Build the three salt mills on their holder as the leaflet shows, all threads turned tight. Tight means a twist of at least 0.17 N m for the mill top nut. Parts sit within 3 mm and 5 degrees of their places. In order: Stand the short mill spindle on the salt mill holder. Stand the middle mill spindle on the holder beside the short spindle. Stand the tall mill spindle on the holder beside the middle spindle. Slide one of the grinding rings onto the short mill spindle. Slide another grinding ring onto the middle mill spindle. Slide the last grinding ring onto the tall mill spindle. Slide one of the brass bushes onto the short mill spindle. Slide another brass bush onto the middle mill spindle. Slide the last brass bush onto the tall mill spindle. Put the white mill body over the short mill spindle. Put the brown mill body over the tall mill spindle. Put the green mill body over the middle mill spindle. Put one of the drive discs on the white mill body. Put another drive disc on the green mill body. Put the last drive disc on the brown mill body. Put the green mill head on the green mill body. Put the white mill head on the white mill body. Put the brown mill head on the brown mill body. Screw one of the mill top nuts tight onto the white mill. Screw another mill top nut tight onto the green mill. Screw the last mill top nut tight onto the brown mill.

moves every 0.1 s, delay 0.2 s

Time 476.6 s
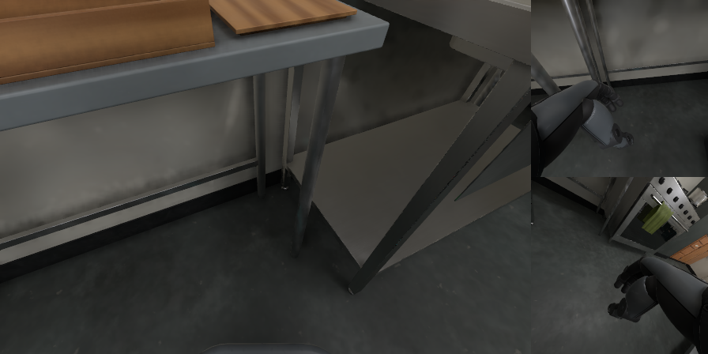C548 R690595289499600501598501481032t517523624i526571624m506571625r487540566e622532216 L350609183537588531566499425056t516490624i527417625m506417624r487460567e374537225 E500549

R500522500e500522500 L500522500e500522500
R500523500e500522500 L500522500e500523500
R500523500e500523500 L500522500e500523500
R500523500e500523500 L500523500e500522500
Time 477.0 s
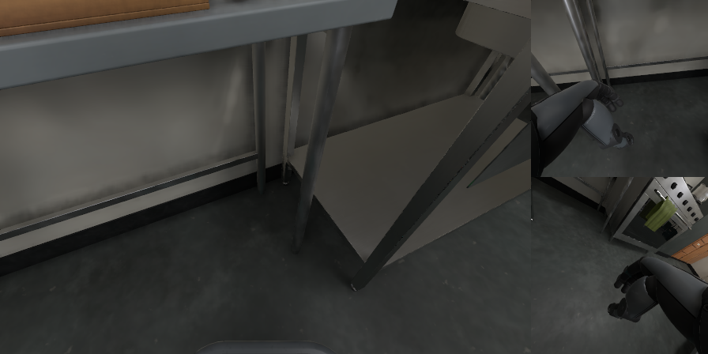C548 R690595289499600501598501481032t517523624i526571624m506571625r487540566e622532216 L350609183537588531566499425056t516490624i527417625m506417624r487460567e374537225 E500549

R500521500e500522500 L500521500e500521500
R500520500e500521500 L500521500e500521500
R500521500e500521500 L500521500e500521500
R500521500e500521500 L500521500e500521500
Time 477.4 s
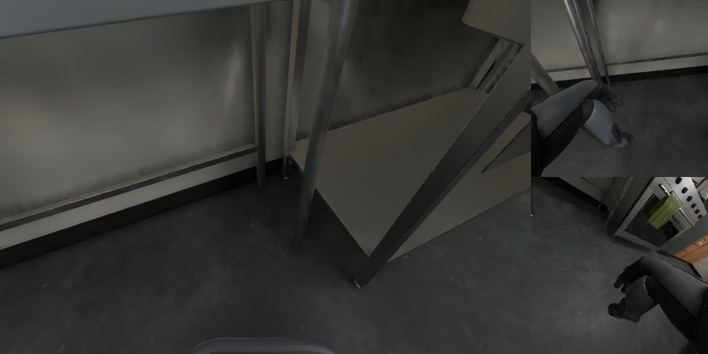C548 R690595289499600501598501481032t517523624i526571624m506571625r487540566e622532216 L350608183537588531566499425056t516490624i527417625m506417624r487460567e374537225 E500549

R500521500e500521500 L500521500e500521500
R500521500e500521500 L500521500e500521500
R500520500e500521500 L500520500e500521500
R500521500e500522500 L500521500e500521500
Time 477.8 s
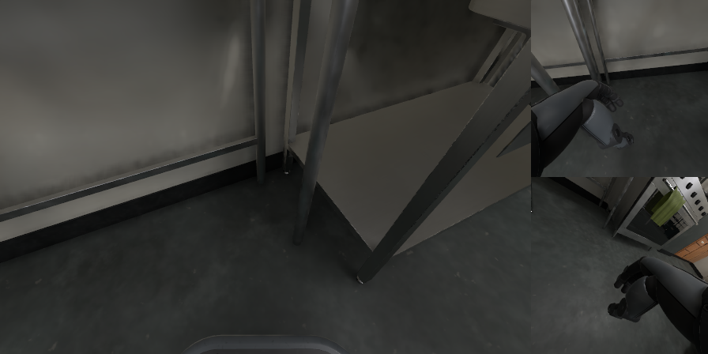C548 R690595289499600501598501481032t517523624i526571624m506571625r487540566e622532216 L350609183537588531566499425056t516490624i527417625m506417624r487460567e374537225 E500549

R500522500e500522500 L500522500e500521500
R500521500e500521500 L500521500e500521500
R500520500e500521500 L500520500e500521500
R500519500e500522499 L500519500e500520501
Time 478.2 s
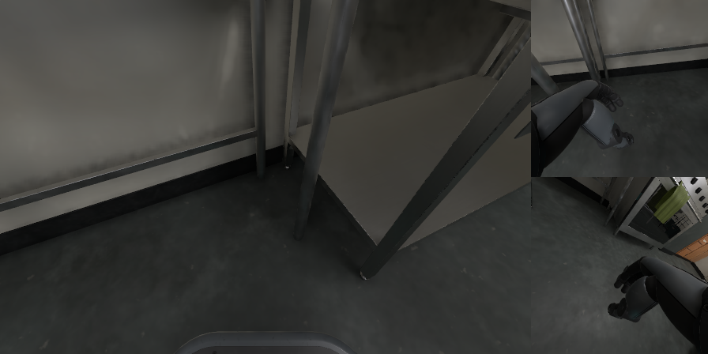C548 R690595289499600501598501481032t517523624i526571624m506571625r487540566e622533216 L350609183537588531566499425056t516490624i527417625m506417624r487460567e374537225 E500549

R500516500e500520499 L500516500e500517501
R500512500e500516500 L500512500e501514501
R500508500e500510500 L500507500e501509500
Re500505500 L500503500
